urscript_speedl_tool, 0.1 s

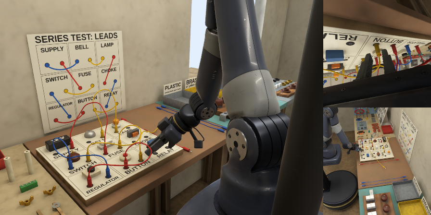R -37 399 696, -71 70 7, -10 -1 -99, 24. Base. Camera 467, 0 34 94, 100 0 0

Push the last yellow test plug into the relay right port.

speedl(in_tool([-0.010, -0.027, -0.180, -0.17, 0.20, -0.44]), a=5)
rq_move(200)
set_base([0.000, 0.000, 0.00])
